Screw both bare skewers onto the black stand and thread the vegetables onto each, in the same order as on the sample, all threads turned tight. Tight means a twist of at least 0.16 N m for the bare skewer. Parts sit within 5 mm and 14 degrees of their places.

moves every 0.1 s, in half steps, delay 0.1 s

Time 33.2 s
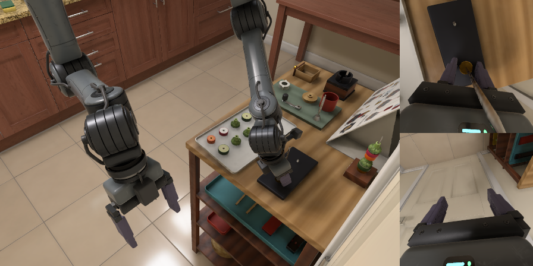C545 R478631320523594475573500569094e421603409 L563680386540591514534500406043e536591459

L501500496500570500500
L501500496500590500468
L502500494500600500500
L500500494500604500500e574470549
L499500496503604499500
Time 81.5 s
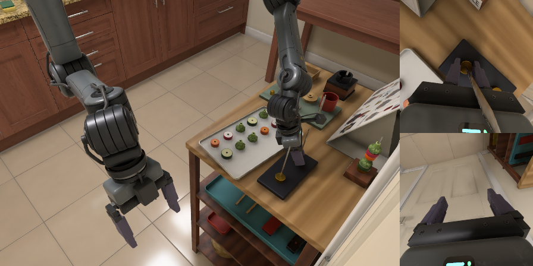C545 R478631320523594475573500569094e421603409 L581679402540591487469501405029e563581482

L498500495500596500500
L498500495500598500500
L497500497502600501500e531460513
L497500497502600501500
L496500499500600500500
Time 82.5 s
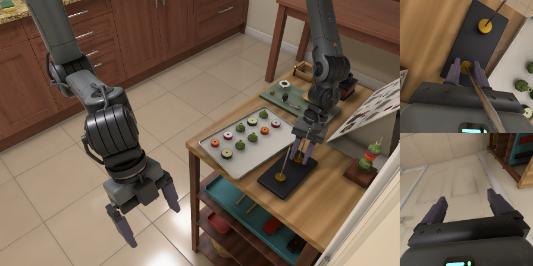C545 R478631320523594475573500569094e421603409 L578679402478591464414499551029e579561476

L502500501499552497514
L503500499501528498500
hold
hold
L500500500500494500500
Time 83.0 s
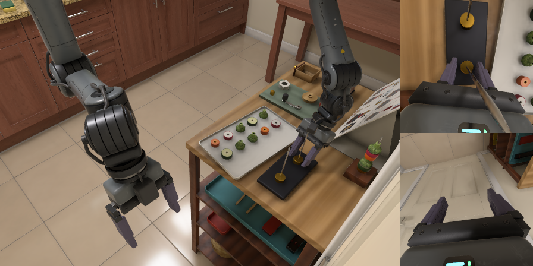C545 R478631320523594475573500569094e421603409 L578679402466591476443500582043e576559464

L500500500500466500500
L503500499500434500500
L502500501500414500500
L503500497498406499500
L505500498498402499500
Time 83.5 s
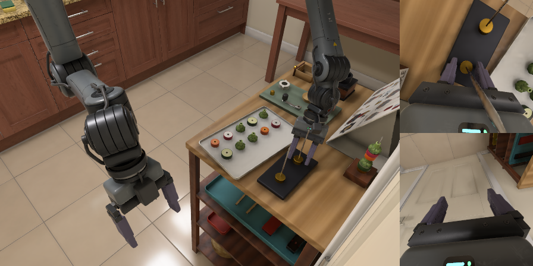C545 R478631320523594476573500569094e421603409 L579679401482591462409499541043e579561477

L504500499498400499500
L504500499499400497500
L504500501501402498500
L504500501500402500500
L504500501500402500500
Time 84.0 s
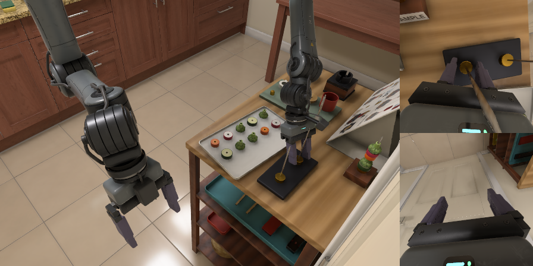C545 R478631320523594475573500569094e421603409 L580679401521591464414500449043e575569489

L501500503501402498500
L501502503501404498500
L499502504501426498500
L499502504501450498500
L501502503500474500500
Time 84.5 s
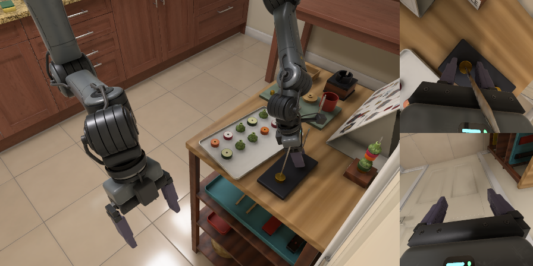C545 R478631320523594475573500569094e421603409 L581679402541591491479500402043e563582483

L500500500502492501500
hold
hold
L500500500500500500460
L500500500498506499460
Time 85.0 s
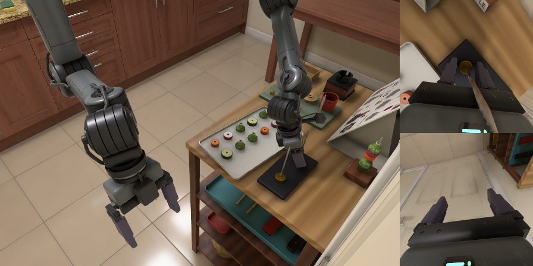C545 R478631320523594475573500569094e421603409 L581679403542591495486501401043e560583481

L501500498498534499460
L501500498500566500500
L501502498502586501500
L497502497501594503467
L497502497499598502500
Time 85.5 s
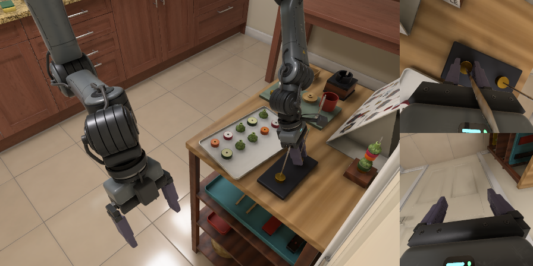C545 R478631320523594476573500569094e421603409 L580679402533591474438500421029e569576485

L496502499500600500500
L496502499501600498500
L496502501501600498500
L497502501503600499500
L497502503503598499500
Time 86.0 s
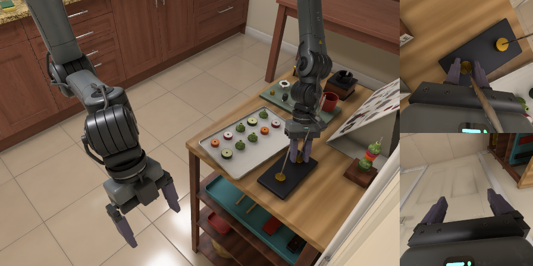C545 R478631320523594475573500569094e421603409 L579679401497590457400499506029e578564486

L499502504501598498500
L499502504501596498500
L501500503501576498500
L504500501501552498514
L504500501499526497500
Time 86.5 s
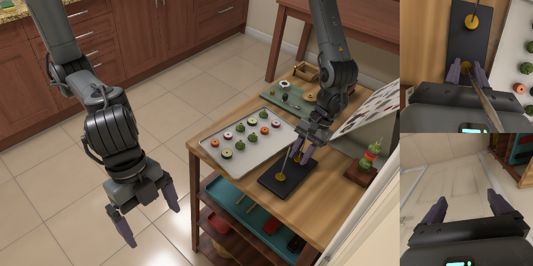C545 R478631320523594475573500569094e421603409 L578679402466590473437499577029e577559468

hold
L506500500501500498500
hold
hold
L498502499501496498500
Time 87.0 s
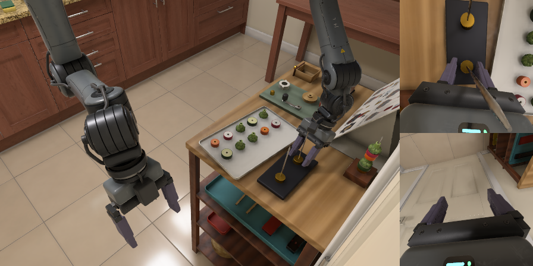C545 R478631320523594475573500569094e421603409 L579679402465591475442500582043e576559464

L498502499500466500500
L500502500500434500500
L504500501500414500500
L506498496498404499500
L505498498498402499500
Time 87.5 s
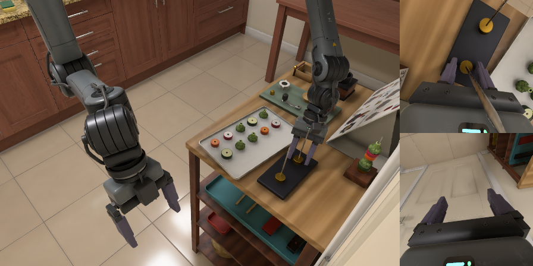C545 R478631320523594476573500569094e421603409 L579680402483591462409500541043e579561477

L504500499500402500500
L504500499500402500500
L504500499498402499500
L503502503499402497500
L503500503501400498500
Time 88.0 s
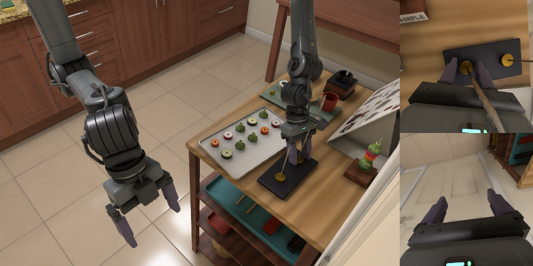C545 R478631320523594476573500569094e421603409 L580679401517591462409500458043e575569489

L502500501500400500500
L501500503500406500500
L499502504501426498500
L499502504501448498460
L499502502502474501460
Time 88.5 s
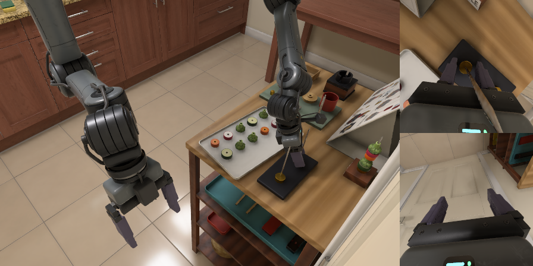C545 R478631320523594475573500569094e421603409 L581679402542590491479500402043e563581483

L500502500502492501460
L500500500
hold
hold
hold
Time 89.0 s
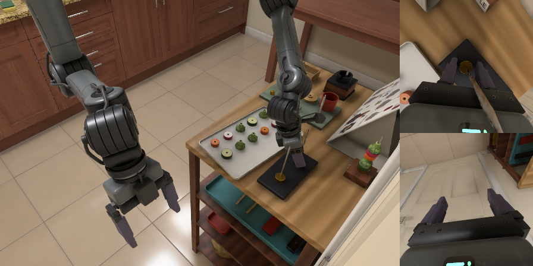C545 R478631320523594475573500569094e421603409 L581679403542591495487500401040e560583481

L500500500500500500467
hold
hold
L501500498500508500500
L501500496500540500500
L499500496500574500500
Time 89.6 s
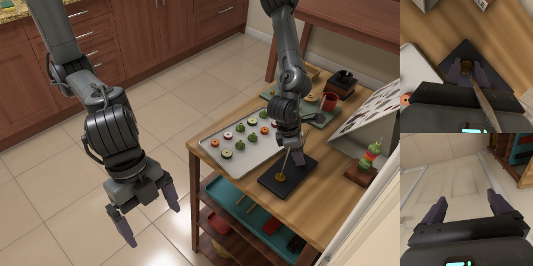C545 R478631320523594475573500569094e421603409 L581679403542591492480500402029e561583481

L500500494500598500500
L498500495500610500500
L497500497500612500500
L497500497502614501500
L496500499503614499500
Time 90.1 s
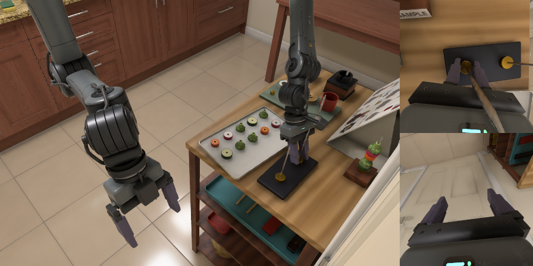C545 R478631320523594475573500569094e421603409 L580679401515591460407499462029e575569488

L496500501501608498500
L497500501499586497500
L499500502501560498514
L502498501501532498500
hold
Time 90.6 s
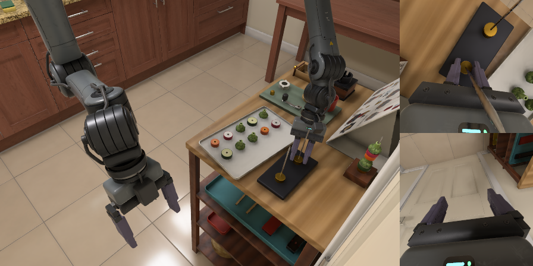C545 R478631320523594475573500569094e421603409 L578679401482591462409499541029e579561479

hold
hold
hold
L498502499500494500500
L501502498500462500500
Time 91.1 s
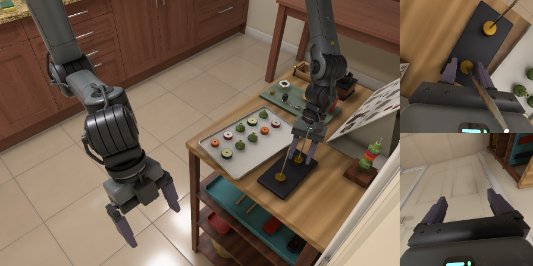C545 R478631320523594475573500569094e421603409 L579679402483591462409500541043e579560479

L503502499500426500500
L504500501500402500500
L504500499498390499500
L504500501499386497500
L504500501501386498500
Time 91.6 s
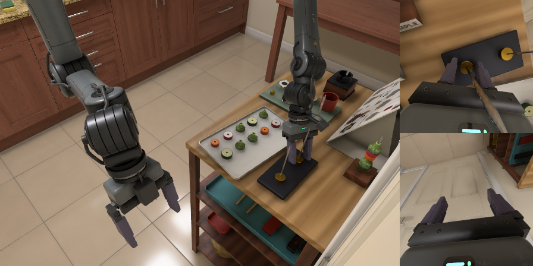C545 R478631320523594476573500569094e421603409 L580680402516591461408500461043e576567488

L504500501500386500500
L503500503500392500500
L501502504501414498500
L499502502501440498500
L499500502500470500500
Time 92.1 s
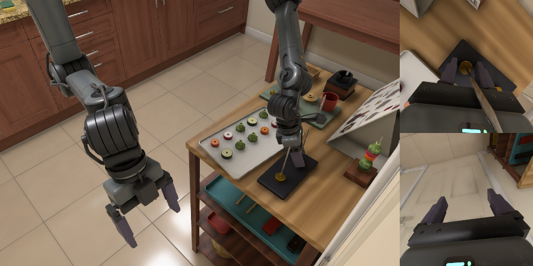C545 R478631320523594475573500569094e421603409 L581679402541591490478500402043e564580482

hold
hold
hold
hold
hold
L500500500503500499460
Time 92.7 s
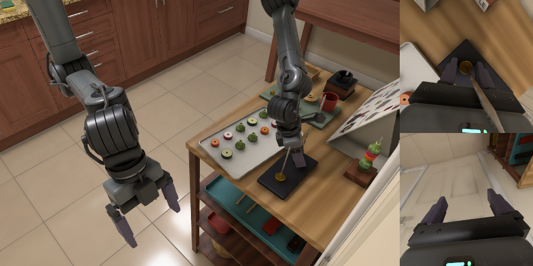C545 R478631320523594475573500569094e421603409 L581679403542591494486500401043e561583481

L500500500503502499460
L499500497500524500460
L501500498500546500500
L501500498499554502467
L501500496499556502500
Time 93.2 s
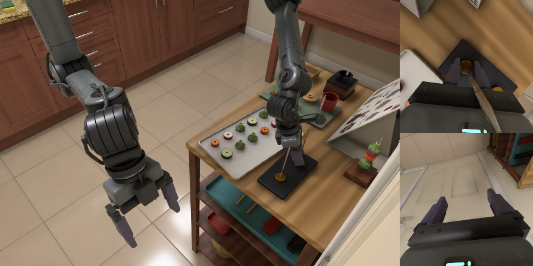C545 R478631320523594476573500569094e421603409 L580679402541590487468501405029e564580482

L501500498500558500500
L499500497500556500500
L499500497500556500500
L499500497500552500500
L500498500500534500500
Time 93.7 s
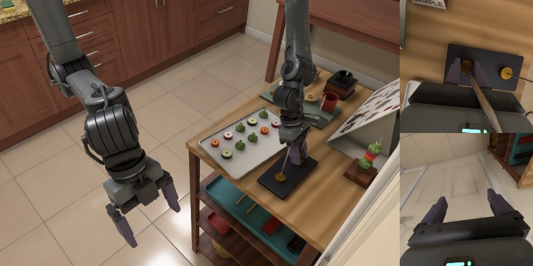C545 R478631320523594475573500569094e421603409 L580680402529591470428500431029e573571487

L500498500
hold
hold
hold
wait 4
L502498501501514498500
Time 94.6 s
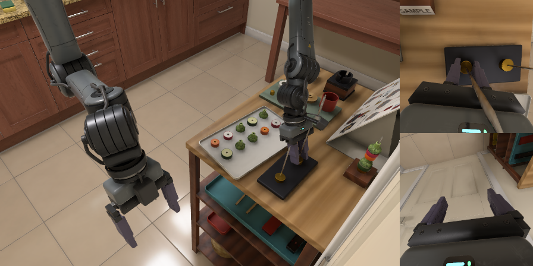C545 R478631320523594475573500569094e421603409 L580680402522591464415500447029e574569487

L500498500501526498500
L500498500500520500500
L502498501500508500514
hold
hold
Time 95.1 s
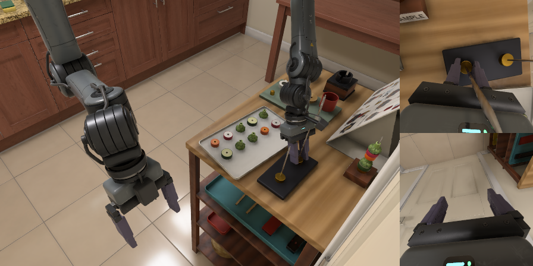C545 R478631320523594475573500569094e421603409 L580680402518591462409500458029e576568488

hold
hold
hold
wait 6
L498502499
hold
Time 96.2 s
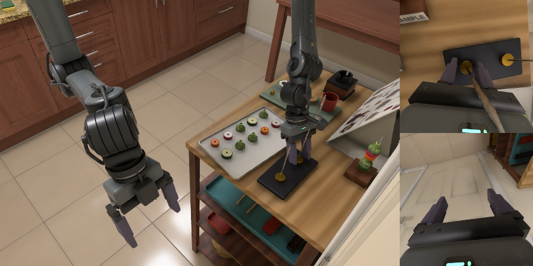C545 R478631320523594475573500569094e421603409 L580679402518591462409500458043e576568488

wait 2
L500500500500500500460
L500500500500500500460
L500500500500500500460
hold
L500500500500500500465
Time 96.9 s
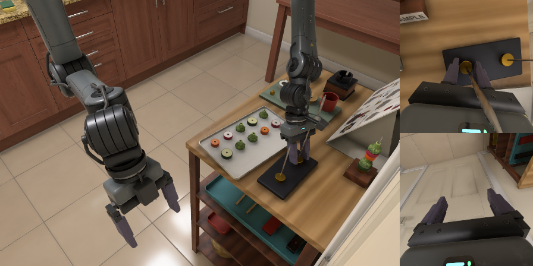C545 R478631320523594475573500569094e421603409 L580680402518591462409500458035e576568488

hold
L500500500500512500500
L500500500500532500500
L500500500500546500500
L500500500500552500500
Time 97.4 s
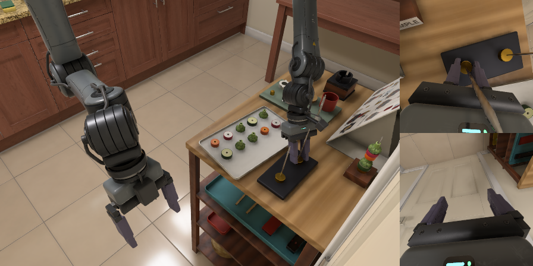C545 R478631320523594475573500569094e421603409 L580680401511591459404500473029e576567487

L499500502501552498500
L499500502501552498500
L499500502501554498500
L500498500500554500500
L500498500500540500500
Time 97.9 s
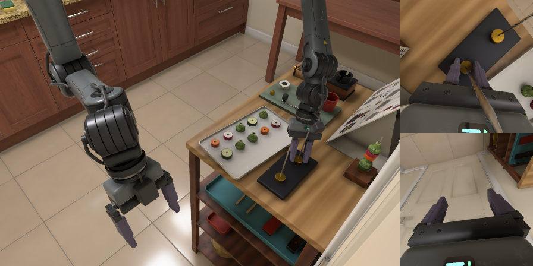C545 R478631320523594475573500569094e421603409 L579680402490591459403500522029e579562483

L501498498501518498500
hold
hold
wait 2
L502498501500516500500
L502498501500528500500
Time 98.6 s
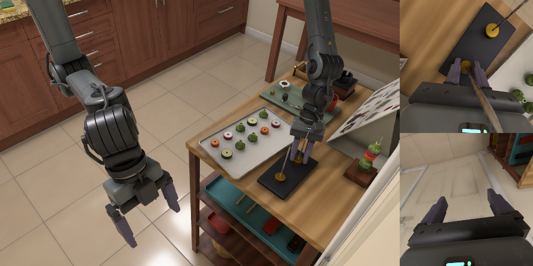C545 R478631320523594475573500569094e421603409 L579680402486591460406500534029e579561480

L501498498501522498500
L503500499501508498513
hold
hold
hold
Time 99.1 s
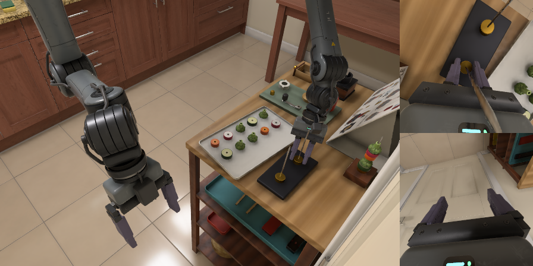C545 R478631320523594475573500569094e421603409 L578680402480591463411500546029e579560477

hold
hold
L497500501
hold
hold
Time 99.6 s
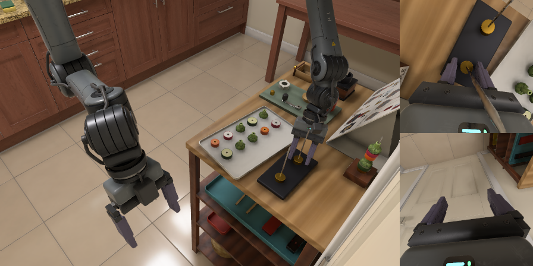C545 R478631320523594475573500569094e421603409 L579679402481591463411500546042e579560477

hold
L502488518500482500500
L504472537500462500500
L506464555500450500500
L498462554498442499506
L470470543498442499500
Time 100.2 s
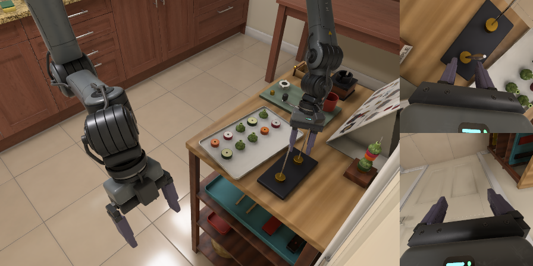C545 R478631320523594476573500569094e422603409 L580674409491591460403500523042e582557490

L443480525500446500500
L418492505500452500500
L405500493500458500500
L400504491500462500500
L402504489498464499500
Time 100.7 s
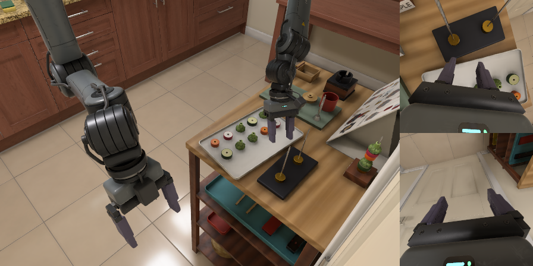C545 R478631320523594476573500569094e421603409 L563670415511591460403500474048e580561501

L401504491498462499500
L400504491500462500500
L400504491500464500500
L408502491500466500500
L430502495501474498500
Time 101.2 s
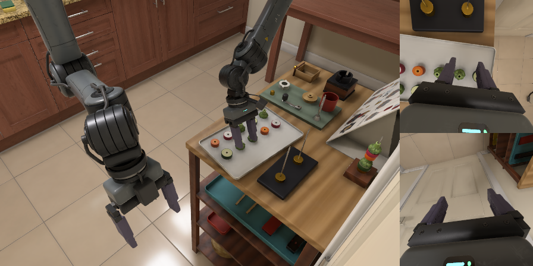C545 R478631320523594475573500569094e421603409 L538670412524591465417500444048e569576494

L454502497501482498500
L479500499
hold
L503500499500500500500
hold
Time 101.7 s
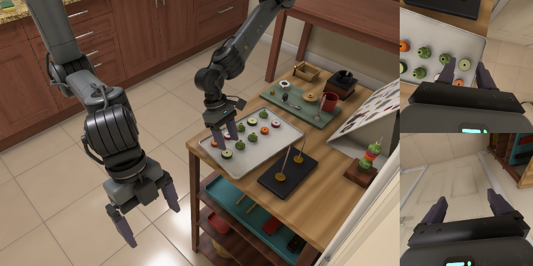C545 R478631320523594475573500569094e421603409 L524671411530591470429500430048e561583489

hold
hold
L500514500
L500532500
L500544500
